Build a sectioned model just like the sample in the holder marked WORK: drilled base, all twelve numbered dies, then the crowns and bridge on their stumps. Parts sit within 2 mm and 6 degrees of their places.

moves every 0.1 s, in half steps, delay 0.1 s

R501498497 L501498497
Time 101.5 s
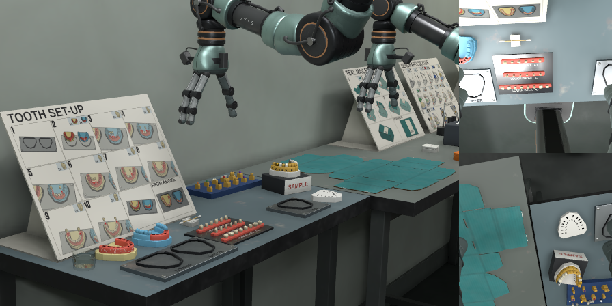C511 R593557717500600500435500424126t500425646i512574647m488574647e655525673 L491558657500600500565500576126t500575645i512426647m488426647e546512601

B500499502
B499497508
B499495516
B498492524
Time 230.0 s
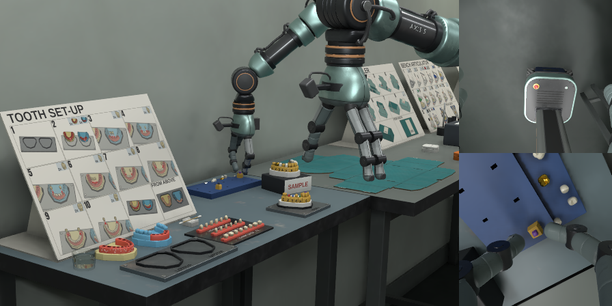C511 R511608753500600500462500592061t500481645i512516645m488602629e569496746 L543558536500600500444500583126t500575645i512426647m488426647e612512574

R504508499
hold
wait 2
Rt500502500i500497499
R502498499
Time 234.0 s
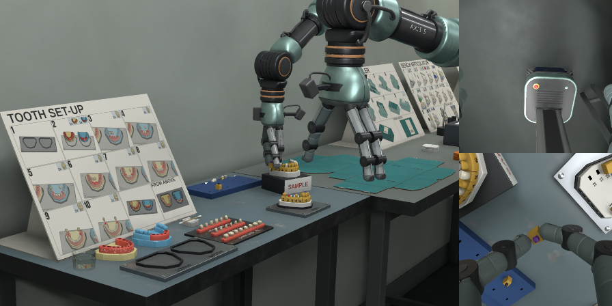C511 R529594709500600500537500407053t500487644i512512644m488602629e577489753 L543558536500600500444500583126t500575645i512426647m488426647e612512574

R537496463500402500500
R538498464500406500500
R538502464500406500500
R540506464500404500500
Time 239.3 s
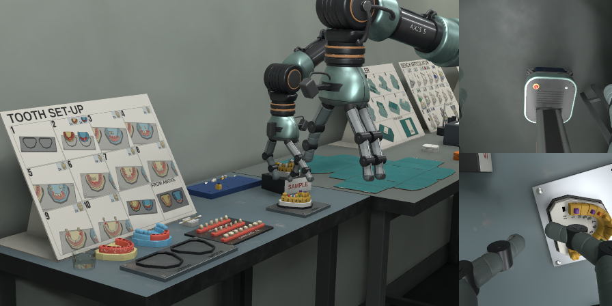C511 R532600701502600499553498415061t500482645i512517646m488602629e585503745 L543557536500600500444500583126t500575645i512426647m488426647e612512574

R468498518501594502500
R468498516500594500500
R468500518500596500500
R470500518501594502500
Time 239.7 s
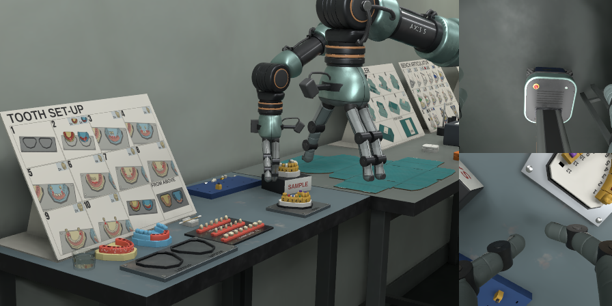C511 R524600705501600499488499401061t500482645i512517646m488602629e580502745 L543558536500600500444500583126t500575645i512426647m488426647e612512574

R468498518501596502500
R468498516500596500500
R468498516500594500500
R468500518500594500500
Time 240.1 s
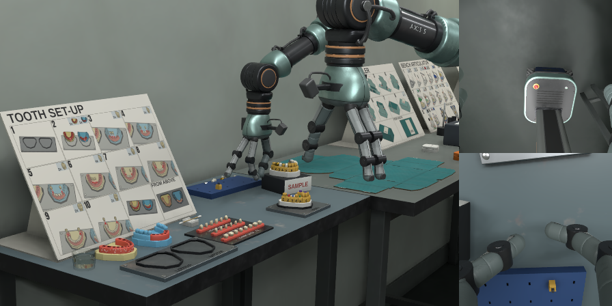C511 R517601708500600499427499432061t500482645i512517646m488602629e576502744 L543557536500600500444500583126t500575645i512426647m488426647e612512574

R468498518501594502500
R470498518500594500500
R468498516500596500500
R470500518500594500500
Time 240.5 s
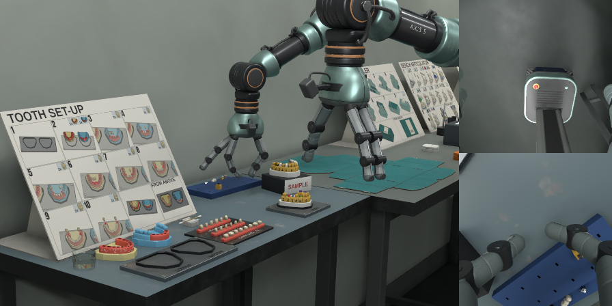C511 R510601712500600499400500495061t500482645i512517646m488602629e572502742 L543557536500600500444500583126t500575645i512426647m488426647e612512574

R468500518501596502500
R468500516503594501500
R468500516500596500500
R470502518500592500500
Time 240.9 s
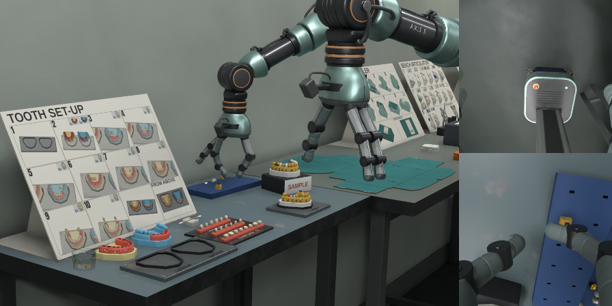C511 R502602716500600500420500560061t500482645i512517646m488602629e568504739 L543558536500600500444500583126t500575645i512426647m488426647e612512574

R474504516500584500500
R479506512500568500500
R488504507501544502500
R495502504501522502500
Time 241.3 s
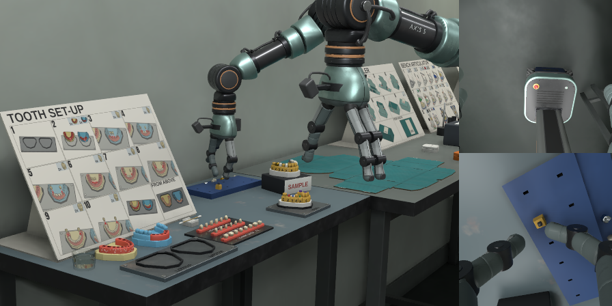C511 R497603719500600500459500591061t500482645i512517646m488602629e565505735 L543558536500600500444500583126t500575645i512426647m488426647e612512574

hold
hold
R502498499500500500500
hold
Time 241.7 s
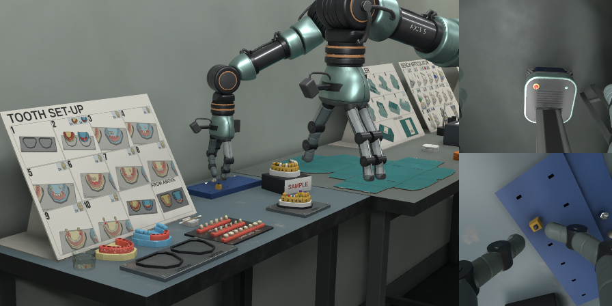C511 R497603719500600500462500592061t500482645i512517646m488602629e565506735 L543557536500600500444500583126t500575645i512426647m488426647e612512574

hold
R502508499
R502520499
R504524499
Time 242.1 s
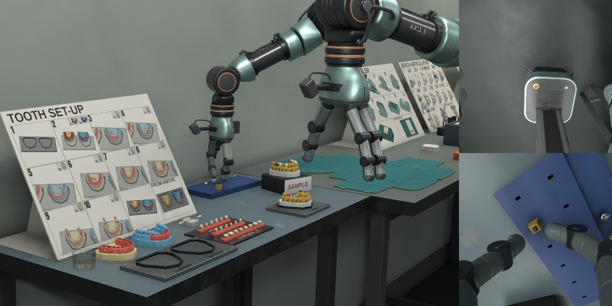C511 R497606719500600500462500592061t500482645i512517646m488602629e565507733 L543558536500600500444500583126t500575645i512426647m488426647e612512574

R502518499
R502512499
R503508501
R504504500
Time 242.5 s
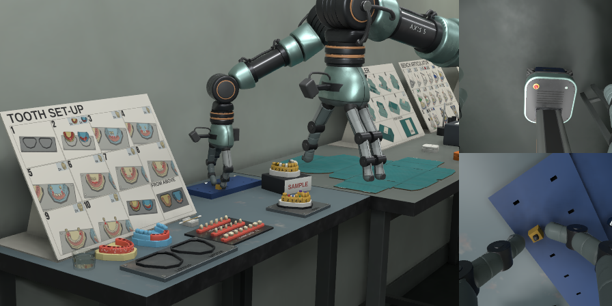C511 R497609719500600500462500592061t500482645i512517646m488602629e564509730 L543558536500600500444500583126t500575645i512426647m488426647e612512574

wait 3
Rt500502500i500497499
hold
Rt500502500
Rt500503500i500497499
hold
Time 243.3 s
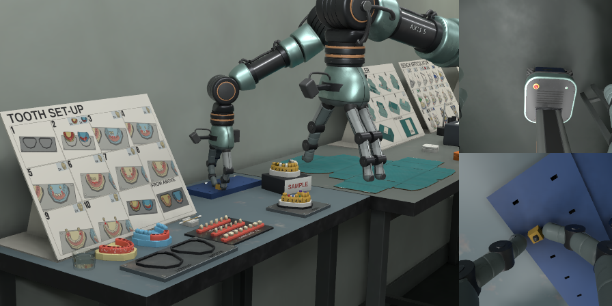C511 R497610719500600500462500592058t500484645i512514645m488602629e564509730 L543558536500600500444500583126t500575645i512426647m488426647e612512574

Rt500503499i500497499
Rt500503499i500497499
Rt500503499
Rt500503499i500497499
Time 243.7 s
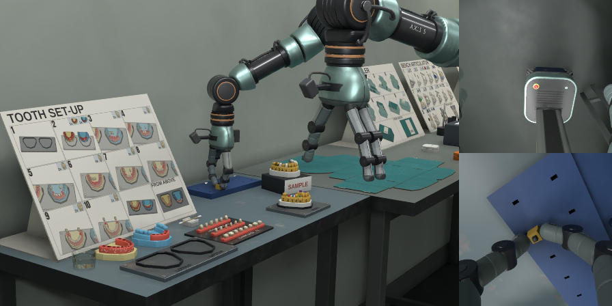C511 R497610719500600500462500592054t500487645i512512644m488602629e564509730 L543558536500600500444500583126t500575645i512426647m488426647e612512574

Rt500504499
hold
hold
R502484499
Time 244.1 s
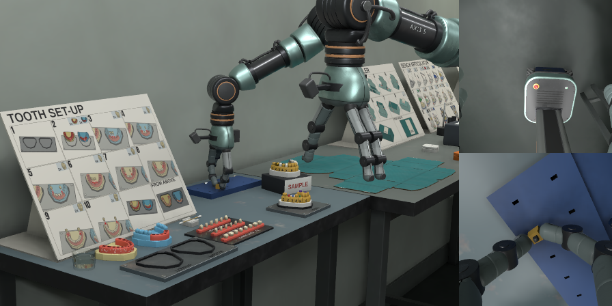C511 R497610719500600500462500592052t500488644i512512644m488602629e564509730 L543558536500600500444500583126t500575645i512426647m488426647e612512574

R502474499
R503478501500494500500
R503488501500486500500
R500494504500464500500
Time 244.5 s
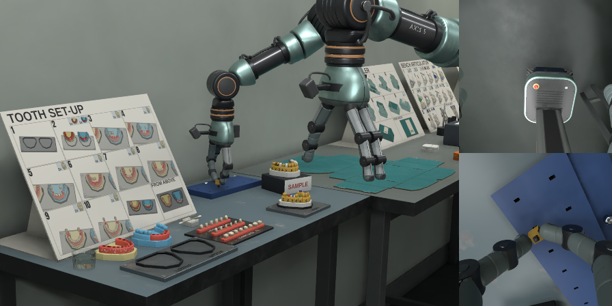C511 R497606719500600500459500591052t500488644i512512644m488602629e565507733 L543557536500600500444500583126t500575645i512426647m488426647e612512574

R496494508500442500500
R493494509500424500500
R493494509500412500500
R493496509500408500500
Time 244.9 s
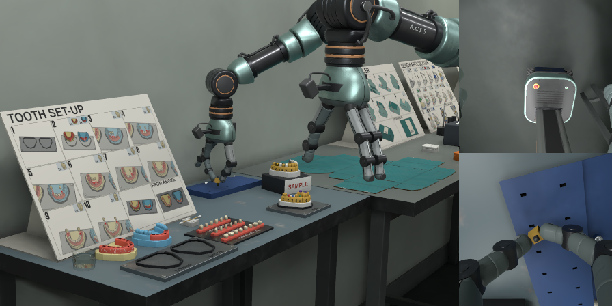C511 R495606721500600500423500563052t500488644i512512644m488602629e563507733 L543558536500600500444500583126t500575645i512426647m488426647e612512574

R493496511500406500500
R493496511500404500500
R493494511501406502500
R493496511501406502500
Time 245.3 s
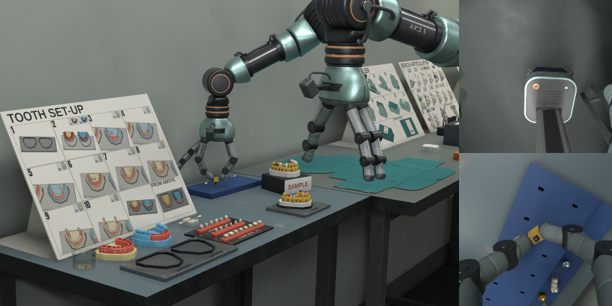C511 R493606723500600500400500500052t500488644i512512644m488602629e562506732 L543557536500600500444500583126t500575645i512426647m488426647e612512574

R494496513500406500500
R493496511500406500500
R493496511502404499500
R493496511502404499500
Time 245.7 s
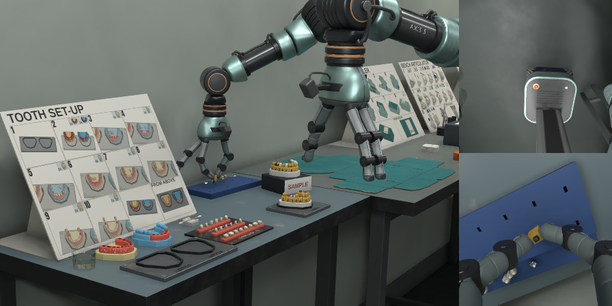C511 R491605726500600500423500437052t500488644i512512644m488602629e560506731 L543558536500600500444500583126t500575645i512426647m488426647e612512574

R493496511500404500500
R493496511500406500500
R493498511500406500500
R493498511500404500500
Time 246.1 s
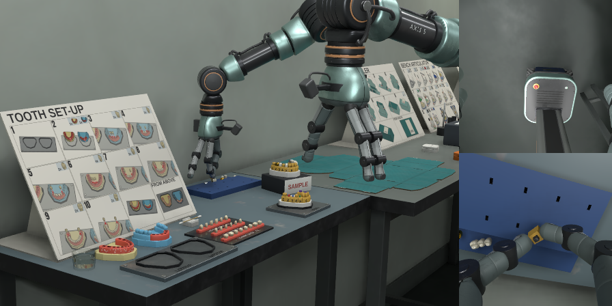C511 R489605728500600500481500402052t500488644i512512644m488602629e558506730 L543558536500600500444500583126t500575645i512426647m488426647e612512574

R493498511500406500500
R493496511503406501500
R493496509501406502500
R495498510500406500500
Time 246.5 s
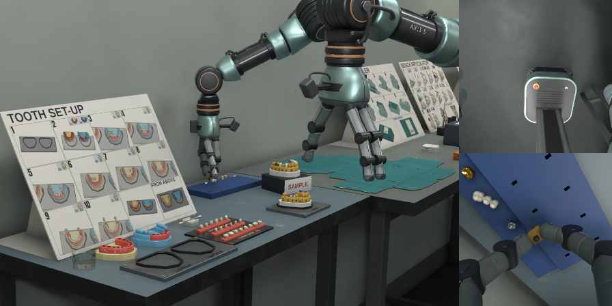C511 R487605730500600501548501412052t500488644i512512644m488602629e556506729 L543558536500600500444500583126t500575645i512426647m488426647e612512574

R493498511500406500500
R495498510502418499500
R496500508502434499500
R499500503500460500500
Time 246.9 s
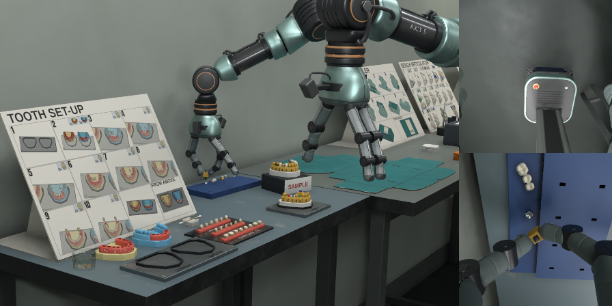C511 R486605733500600500590500457052t500488644i512512644m488602629e554505727 L543558536500600500444500583126t500575645i512426647m488426647e612512574

R503498501501482502500
R503498501501494502500
hold
hold
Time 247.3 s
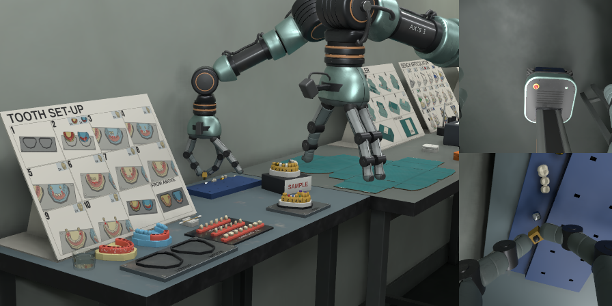C511 R485606733500600501595501470052t500488644i512512644m488602629e553505727 L543557536500600500444500583126t500575645i512426647m488426647e612512574

R504496499
hold
hold
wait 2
R507500502499504498500
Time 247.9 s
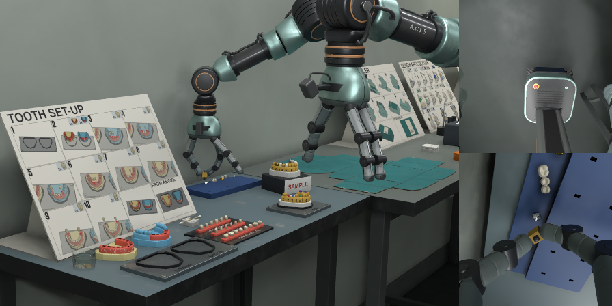C511 R485606733500600501595501470052t500488644i512512644m488602629e554505727 L543558536500600500444500583126t500575645i512426647m488426647e612512574

R511502502500510496500
R511506500
R506506500
R502506499
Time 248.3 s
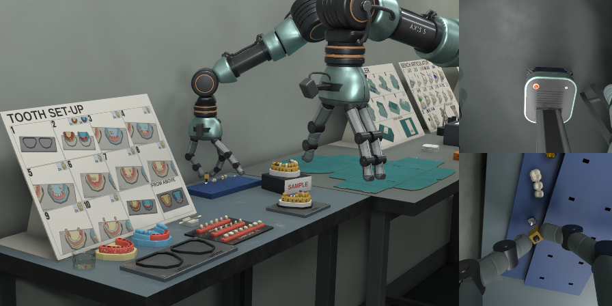C511 R487607734502600501594499466052t500488644i512512644m488602629e553506725 L543558536500600500444500583126t500575645i512426647m488426647e612512574

R502506499
R502506499
hold
R504498500
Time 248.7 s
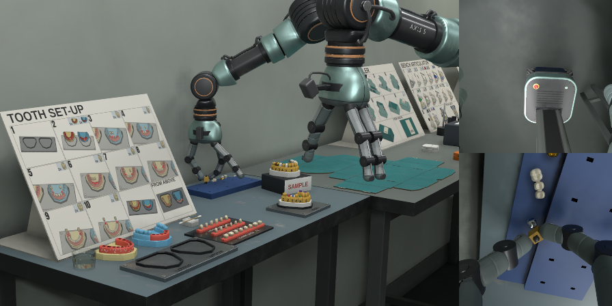C511 R486609734502600501594499466052t500488644i512512644m488602629e551506723 L543558536500600500444500583126t500575645i512426647m488426647e612512574

R505498502
R502498506
R502496506
R502496506
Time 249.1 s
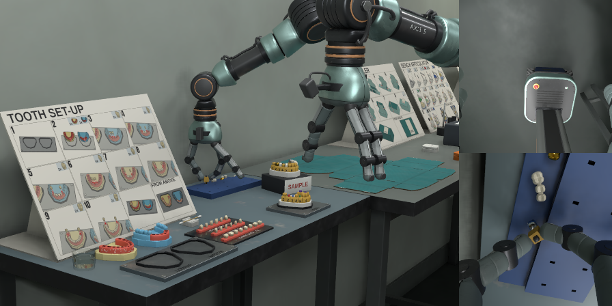C511 R486609735502600501594499466052t500488644i512512644m488602629e551506723 L543557536500600500444500583126t500575645i512426647m488426647e612512574

R501496508
R499496509
R501496508
hold
